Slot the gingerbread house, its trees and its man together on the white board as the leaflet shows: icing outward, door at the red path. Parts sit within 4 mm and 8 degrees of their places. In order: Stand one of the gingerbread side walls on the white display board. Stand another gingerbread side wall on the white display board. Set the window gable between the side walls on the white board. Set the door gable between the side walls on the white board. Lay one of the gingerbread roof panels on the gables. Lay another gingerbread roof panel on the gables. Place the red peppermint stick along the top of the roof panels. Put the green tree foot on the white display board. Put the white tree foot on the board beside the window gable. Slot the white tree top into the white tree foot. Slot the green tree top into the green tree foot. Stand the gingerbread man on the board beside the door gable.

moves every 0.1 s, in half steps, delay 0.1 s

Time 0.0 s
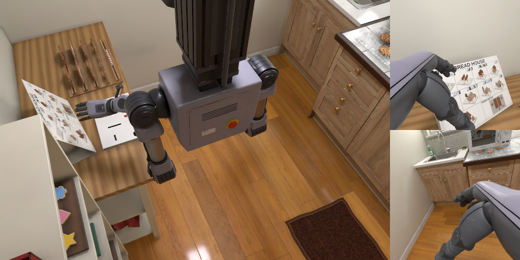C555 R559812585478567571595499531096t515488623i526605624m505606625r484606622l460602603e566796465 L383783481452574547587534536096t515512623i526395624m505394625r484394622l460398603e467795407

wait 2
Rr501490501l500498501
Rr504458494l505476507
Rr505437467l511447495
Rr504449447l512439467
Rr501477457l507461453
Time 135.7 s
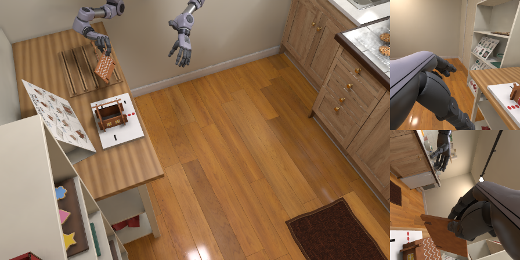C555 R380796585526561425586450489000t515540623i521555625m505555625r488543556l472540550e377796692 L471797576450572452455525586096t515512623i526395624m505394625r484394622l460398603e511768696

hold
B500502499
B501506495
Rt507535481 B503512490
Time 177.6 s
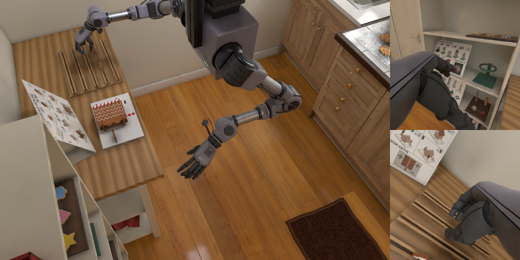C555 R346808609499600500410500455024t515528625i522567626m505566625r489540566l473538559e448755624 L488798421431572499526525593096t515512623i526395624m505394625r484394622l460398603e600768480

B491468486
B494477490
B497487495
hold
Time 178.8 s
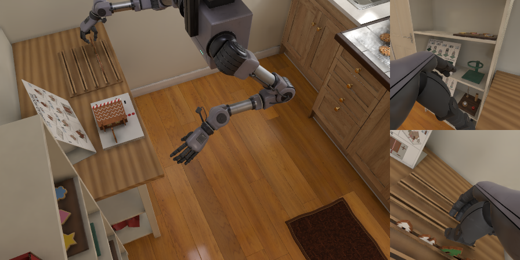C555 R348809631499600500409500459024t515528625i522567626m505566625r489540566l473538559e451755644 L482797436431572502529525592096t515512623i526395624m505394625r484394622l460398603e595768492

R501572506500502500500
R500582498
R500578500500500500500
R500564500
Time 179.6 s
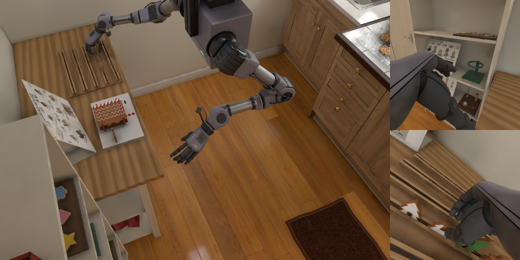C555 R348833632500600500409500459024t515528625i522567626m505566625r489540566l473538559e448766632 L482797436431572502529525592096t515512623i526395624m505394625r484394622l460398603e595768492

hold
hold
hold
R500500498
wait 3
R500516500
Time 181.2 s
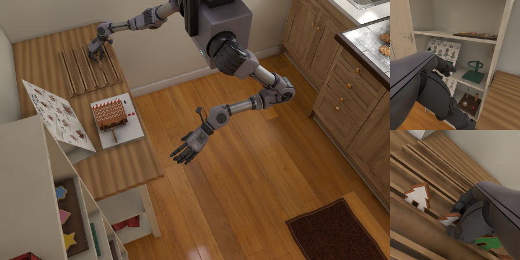C555 R348846631500600500409499459013t515534624i522561625m505563625r489540565l473538560e442769623 L482797436431572502529525592096t515512623i526395624m505394625r484394622l460398603e595768492

Rt500507498i500496499m500497499r500501498l500500498
Rt500497501i500502501m500500501r500500501l500500501
Ri500503501r500500501
Rt500492502i500503501
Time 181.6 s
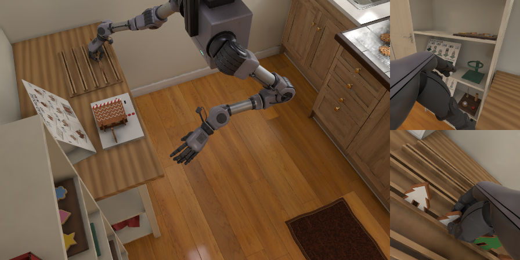C555 R348846631500600500409500459006t515538623i522559625m505560624r489541564l473538558e442769623 L482797436431572502529525592096t515512623i526395624m505394625r484394622l460398603e595768492

Rt500498501i500499500m500499500
Rt500504500i500495500m500495500
Rm500495500
Rt500505500i500495500m500495500
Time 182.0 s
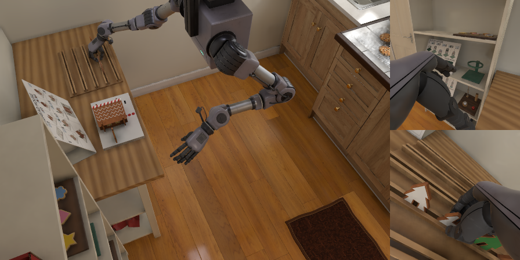C555 R348846632500600500409500460010t515534624i521559625m505559626r489540566l473538560e442769623 L482797436431572502529525592096t515512623i526395624m505394625r484394622l460398603e595768492

Rt500504500i500495500m500494500
Rt500499500i499495500m500499500
Rt500504499i500498499m500498499
Rt501511496i500496498m500496497r500500498l500500498
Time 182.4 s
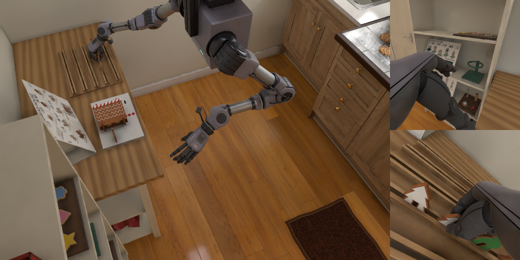C555 R348846631500600500409499459005t515535625i521555626m505555626r489540566l473538560e442769623 L482797436431572502529525592096t515512623i526395624m505394625r484394622l460398603e595768492

Rt502518494i500494497m500493496r500500497
Rt502518494i499492497m500492496l500500497
Ri499491497m500491496r500500497
Rr500500497l500500498
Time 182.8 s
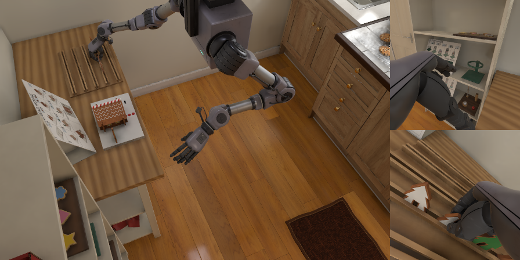C555 R348846632500600500409500459002t515538624i521555625m505555625r489540563l473538557e442769623 L482797436431572502529525592096t515512623i526395624m505394625r484394622l460398603e595768492

Ri499491496l500500498
Rr500500497l500500498
R500498500
R500484500t502516494r500501497l500501498
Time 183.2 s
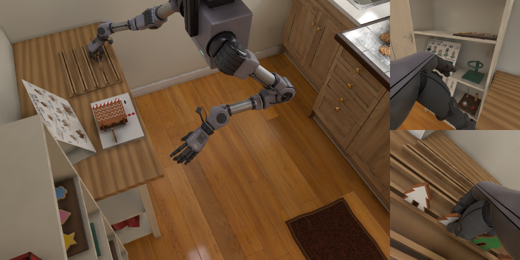C555 R348846631500600500409499459002t515538624i521555625m505555625r489540560l473538555e443769623 L482797436431572502529525592096t515512623i526395624m505394625r484394622l460398603e595768492

R500468502
R500446502
R500430500r500501498l500501498
R502422486
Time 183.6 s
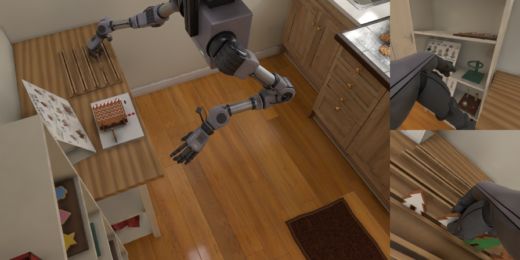C555 R348837632500600500409500460002t515538624i521555625m505555625r488541557l473539553e447767630 L482797436431572502529525592096t515512623i526395624m505394625r484394622l460398603e595768492

R505420469
R513440441
R519464416
R521478403500502498500
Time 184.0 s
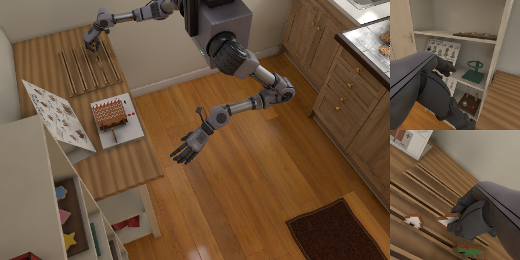C555 R350823625499600500409500460002t515538624i521555625m505555625r488542556l472539551e452765636 L482797436431572502529525592096t515512623i526395624m505394625r484394622l460398603e595768492

R520478401
R519478406
R519480408
R521478403
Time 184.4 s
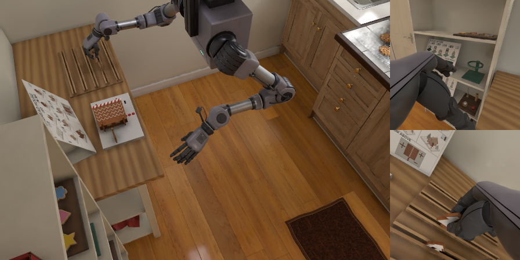C555 R354818604500600501408500461002t515538624i521555625m505555625r488542556l472539551e456772630 L482797436431572502529525592096t515512623i526395624m505394625r484394622l460398603e595768492

R519478406500502500500
R519478404
R519478406
R521478405
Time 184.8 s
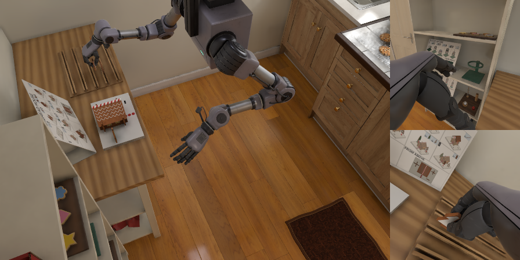C555 R358813582500600500408500462002t515538624i521555625m505555625r488542556l472539551e457782615 L482797436431572502529526592096t515512623i526395624m505394625r484394622l460398603e595768493

R521478405
R521478403500502498500
R519478404
R518480412
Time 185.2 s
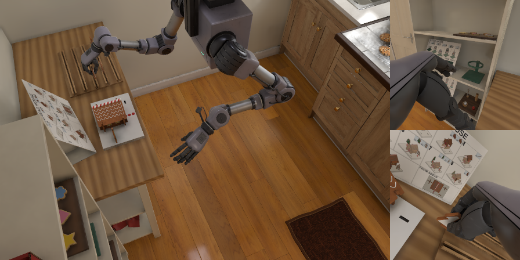C555 R363808561500600500407500462002t515538624i521555625m505555625r488542556l472539551e457789591 L482797436431572502529526592096t515512623i526395624m505394625r484394622l460398603e595768493

R516482422
R512486439
R507490458
R505496479
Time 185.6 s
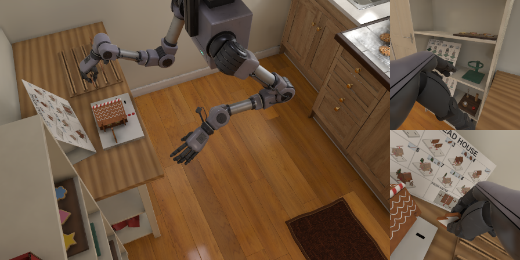C555 R366804544500600500407500463002t515538624i521555625m505555625r488542556l472539551e459790570 L482797436431572502529526592096t515512623i526395624m505394625r484394622l460398603e595768493

hold
R500500500
hold
R500502500
R500514500
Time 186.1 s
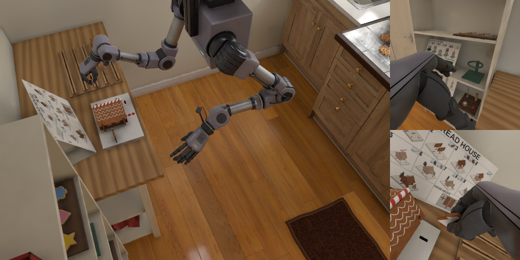C555 R367804541500600500407501462002t515538624i521555625m505555625r488542556l472539551e460789567 L482797436431572502529525592096t515512623i526395624m505394625r484394622l460398603e595768492

R500530500
R500550500500498500500
R500564500500496500500
R502574500500494500500
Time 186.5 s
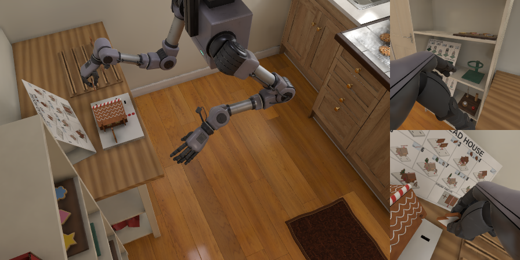C555 R367810541501600500408501462002t515538624i521555625m505555625r488542556l472539551e461790568 L482797436431572502529525592096t515512623i526395624m505394625r484394622l460398603e595768492

R500576500
R500574500498498500500
R500574500
R500570500
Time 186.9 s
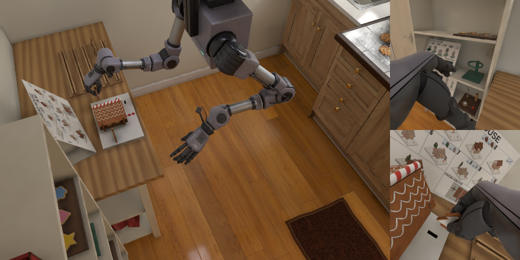C555 R367828541501600500409501459002t515538624i521555625m505555625r488542556l472539551e465792571 L482797436431572502529525592096t515512623i526395624m505394625r484394622l460398603e595768492

R502566500
R502552500
R500536500
R500518498
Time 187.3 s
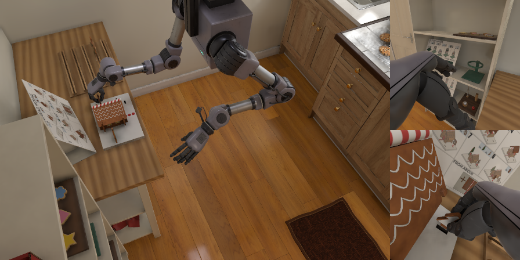C555 R367842541501600500409501459002t515538624i521555625m505555625r488542556l472539551e466792571 L482797436431572502529525592096t515512623i526395624m505394625r484394622l460398603e595768492

R500506500
hold
hold
R498504498
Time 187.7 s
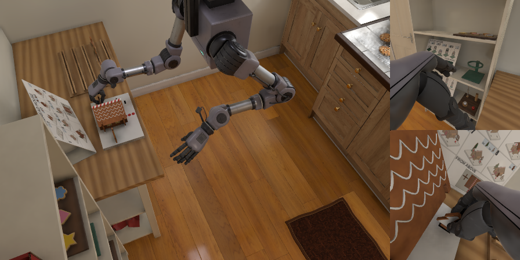C555 R367843541501600500409501459002t515538624i521555625m505555625r488542556l472539551e466792571 L482797436431572502529525592096t515512623i526395624m505394625r484394622l460398603e595768492

R498510498500498500500
R500512500
R500512500
R500512500
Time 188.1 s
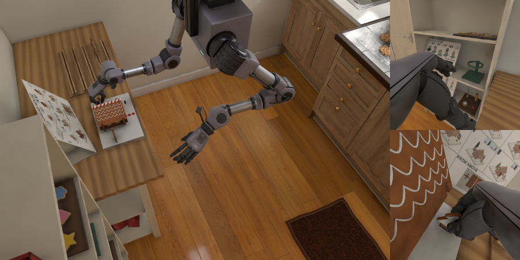C555 R367845541501600500409501458002t515538624i521555625m505555625r488542556l472539551e466792571 L482797436431572502529525592096t515512623i526395624m505394625r484394622l460398603e595768492

R500510500
R500506500
hold
hold
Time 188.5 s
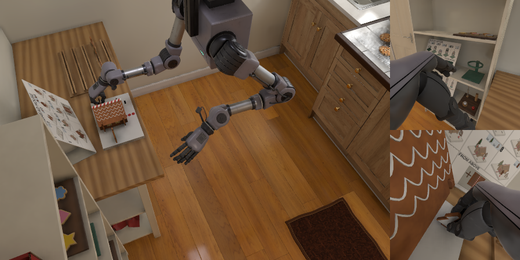C555 R367847541501600500409501458002t515538624i521555625m505554625r488542556l472539551e466792571 L482797436431572502529525592096t515512623i526395624m505394625r484394622l460398603e595768492

Rt501512496i499493498m500494497r500501500l500501500
Rt500504499i500498499m500498499
Rt500499500i500501500m500501500r500499500l500499500
Rr500499500l500499500
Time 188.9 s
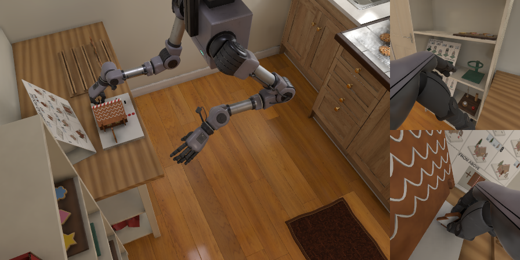C555 R367847541501600500409501458003t515538624i521555625m505555625r488543556l472540551e466792571 L482797436431572502529525592096t515512623i526395624m505394625r484394622l460398603e595768492

Rt500499500i500501500m500501500
Ri500501500m500501500
Rt500498500i500503500m500503500
Rt500493500i501506500m500507500r500499503l500499502
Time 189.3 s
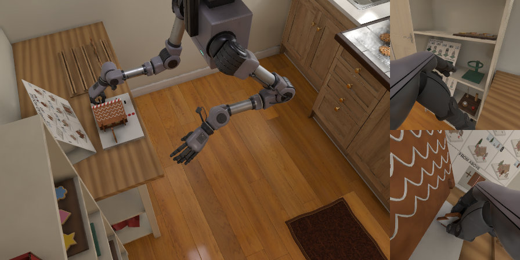C555 R367847541501600500409501458006t515536625i521557625m505556626r488542556l472539551e466792571 L482797436431572502529525592096t515512623i526395624m505394625r484394622l460398603e595768492

Ri501506500m500507500r500499505l500499505
Rt500496500r500499508l500498505
Rl500499505
Rr500499505l500500504
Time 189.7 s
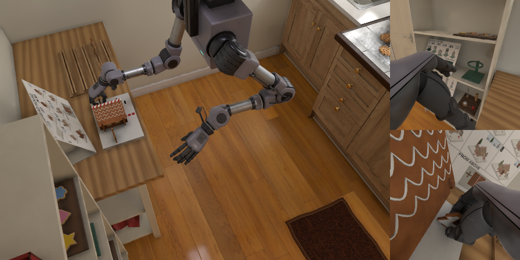C555 R367847541501600500409501458019t515530625i522563625m505563626r489541561l473538556e466792571 L482797436431572502529525592096t515512623i526395624m505394625r484394622l460398603e595768492

hold
hold
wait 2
R500498500
R500484500
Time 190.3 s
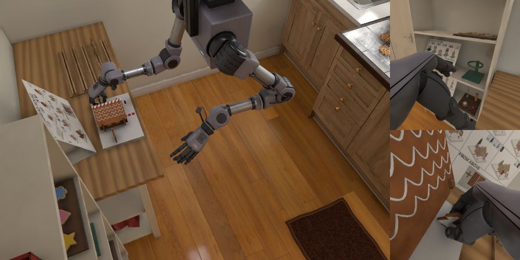C555 R367847541501600500409501458019t515530625i522564625m505564626r489540566l473538559e466792571 L482797436431572502529525592096t515512623i526395624m505394625r484394622l460398603e595768492

R500468500
R500450500
R501440506502500502500
R497442529507500503500
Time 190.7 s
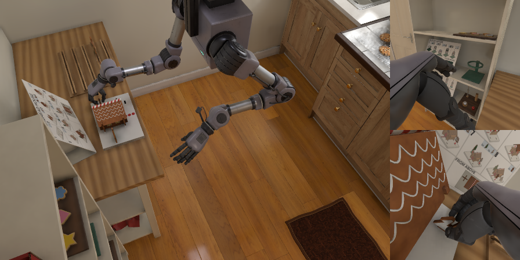C555 R367840541501600500409500458019t515530625i522564625m505564626r489540566l473538559e466792571 L482797436431572502529525592096t515512623i526395624m505394625r484394622l460398603e595768492

R491452556513500504500i500501500
R488460575517500507500
R489466583517500507500t500499500m500501500
R490468585519500507500
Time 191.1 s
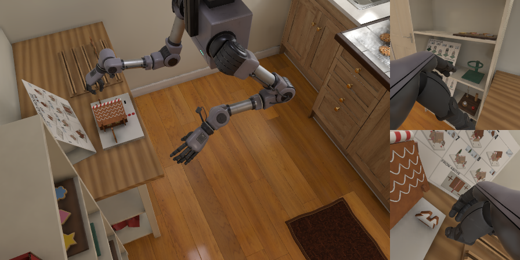C555 R365829552497600508409500458020t515530625i522564625m505564626r489540566l473538559e466793578 L482797436431572502529525592096t515512623i526395624m505394625r484394622l460398603e595768492

R488468585520500509500
R489468583520500509500
R490468587520500509500t500499500i500501500m500501500
R488468587520502509500
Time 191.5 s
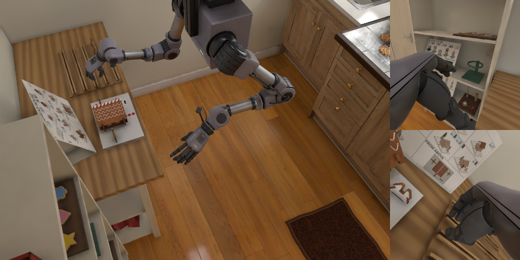C555 R363822571490597523409501458021t515529625i522565625m505565626r489540566l473538559e465792591 L482797436431572502529525592096t515512623i526395624m505394625r484394622l460398603e595768492

R488468587520502509500
R488468585520500509500
R490470585519500507500
R488474587519500507500
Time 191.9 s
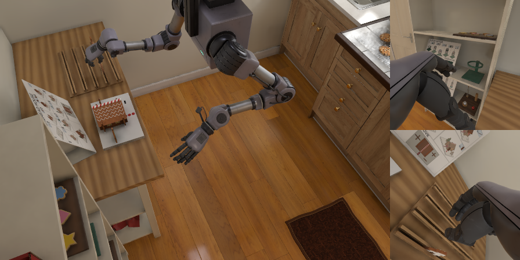C555 R360815591484592537409501459023t515528625i522566625m505566626r489540566l473538559e464788607 L482797436431572502529525592096t515512623i526395624m505394625r484394622l460398603e595768492

R489484583518500509500
R493516566513500508500
R495548543509500505500i500501500
R497568521505500503500
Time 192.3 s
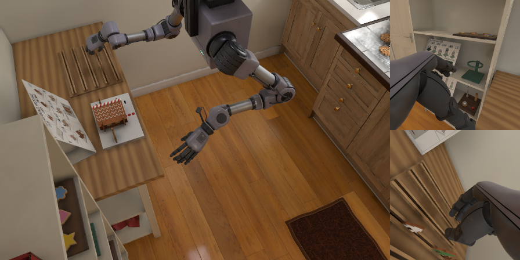C555 R358812609479585548409501459023t515528625i522566625m505566626r489540566l473538559e465782621 L482797436431572502529525592096t515512623i526395624m505394625r484394622l460398603e595768492

R499568506
R502556500t500499500
R500538500
R500518500
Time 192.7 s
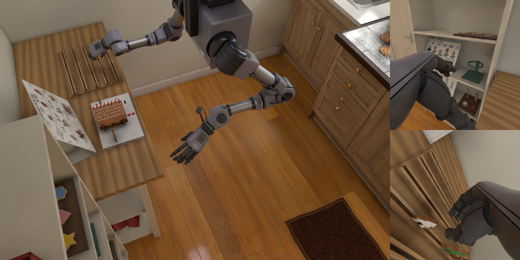C555 R357826612478584550409500459023t515528625i522567625m505566626r489540566l473538559e468785617 L482797436431572502529525592096t515512623i526395624m505394625r484394622l460398603e595768492

hold
R500500500
hold
R500502500
R500510500
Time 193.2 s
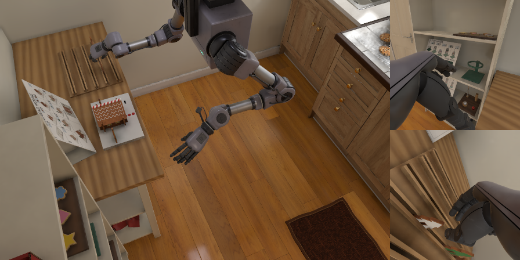C555 R357828612478584550409500459024t515527625i522567625m505566626r489540566l473538559e468786616 L482797436431572502529525592096t515512623i526395624m505394625r484394622l460398603e595768492

R500522500t500503500i500498500m500498500
R500530500t500504499m500498499
R498536500t501508498i500496499m500496498r500501499l500500499
R498532500t500502500i500497500m500497500r500500501l500499500
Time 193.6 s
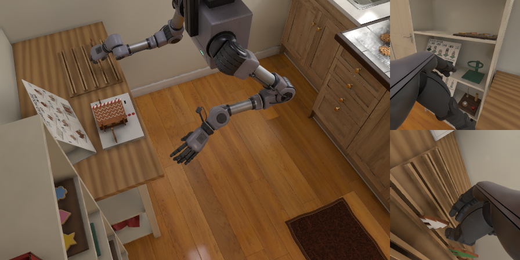C555 R357833612478584550409500459021t515529624i522565625m505564625r489540566l473538559e468787614 L482797436431572502529525592096t515512623i526395624m505394625r484394622l460398603e595768492

R500524500502502500500t500501500i500499500m500499500r500500501
Rt500505498i500497499m500498499r500500499l500500499
R500504498t500500501i500499500m500499500r500501500l500501500
Rt500503500i500498500m500498500r500500499
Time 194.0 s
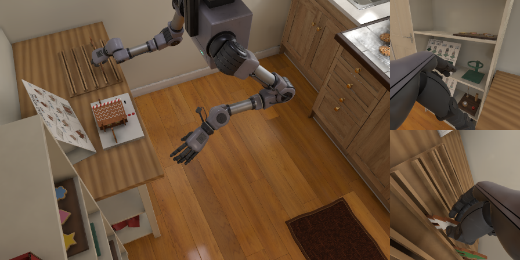C555 R357838612479584551408501460014t515533623i522562625m505562624r489540566l473537559e468788611 L482797436431572502529525592096t515512623i526395624m505394625r484394622l460398603e595768492

Rt501507498i500496499m500496499r500500497l500500498
Rt500500501i500499500m500499500r500500501l500500501
Rt500501501i500497501m500497501
Rt499494501m500502501
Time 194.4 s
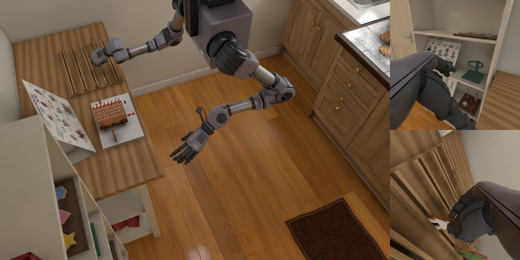C555 R357838612479584551408501460008t515537624i522559625m505559624r489540565l473538559e468788611 L482797436431572502529525592096t515512623i526395624m505394625r484394622l460398603e595768492

Rt500496500i500496500
Ri499494499m500503500
Ri499494499
Ri500495500
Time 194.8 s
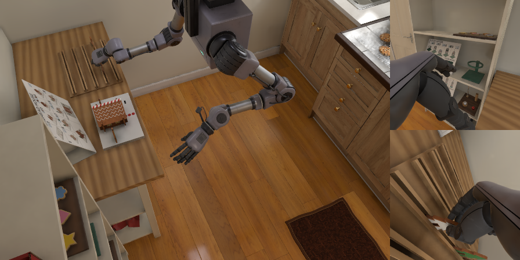C555 R357838612479584551408501460011t515532624i521556625m505561625r489540566l473538560e468788611 L482797436431572502529525592096t515512623i526395624m505394625r484394622l460398603e595768492

Rt500505499i500499499m500498499r500500499l500500499
Rt501512497i500497498m500495498r500500497l500500497
Rt502518495i500494497m500492497
Rt502514496i499492497r500500497
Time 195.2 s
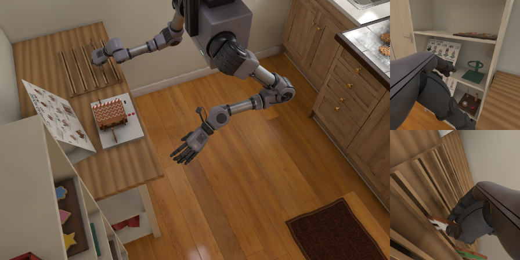C555 R357838612479584551408501460007t515534624i521553625m505559624r489540565l473538559e468788611 L482797436431572502529525592096t515512623i526395624m505394625r484394622l460398603e595768492

Rt501512496i499489496m500495499r500500497l500500498
Rt501512496i499487495l500500498
Rr500500497l500500498
R500496500m500496498r500500497l500500498
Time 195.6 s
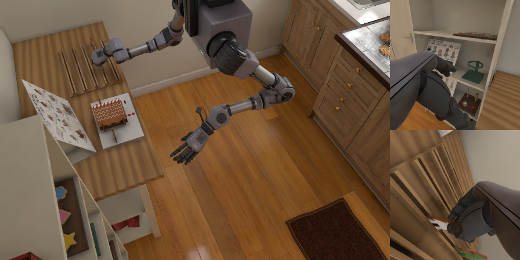C555 R357838612478584551408501460002t515537623i521554625m505555624r489540561l473538556e468788611 L482797436431572502529525592096t515512623i526395624m505394625r484394622l460398603e595768492

R500482500
R502466500500498500500t502514495r500501497l500501498
R503452491500492500500
R505446481500486500500
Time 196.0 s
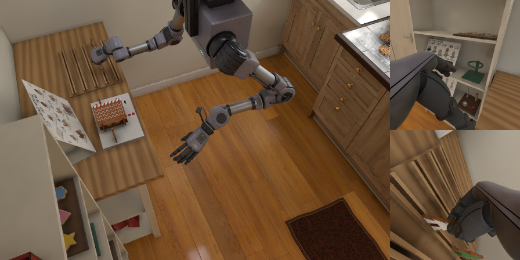C555 R357834612478584550409500459002t515537624i521553625m505554623r488541558l473538554e468787613 L482797436431572502529525592096t515512623i526395624m505394625r484394622l460398603e595768492

R506454465500478500500r500501499l500501498
R510468452500470500500
R514474447500466498500
R512474447498466498500
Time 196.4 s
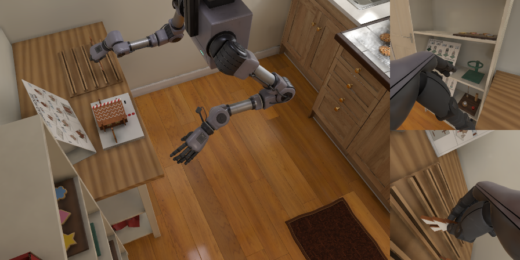C555 R359824603468583545418501442002t515537624i521553625m505555623r488542556l472540551e471786617 L482797436431572502529525592096t515512623i526395624m505394625r484394622l460398603e595768492

R510474450498466500500
R512474449500466500500
R512474447500464500500
R510474448498464498500
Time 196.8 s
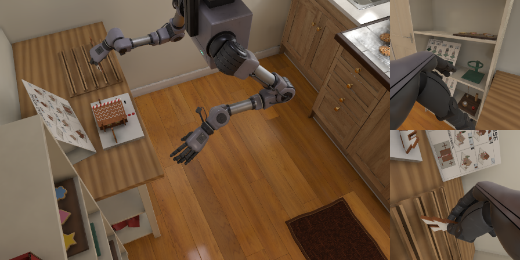C555 R361819592459583537434501425002t515537624i521553625m505555623r488542556l472540551e471786618 L482797436431572502529525592096t515512623i526395624m505394625r484394622l460398603e595768492

R510476448498466498500
R510474448498466500500
R510474448498466500500
R510474450500466498500
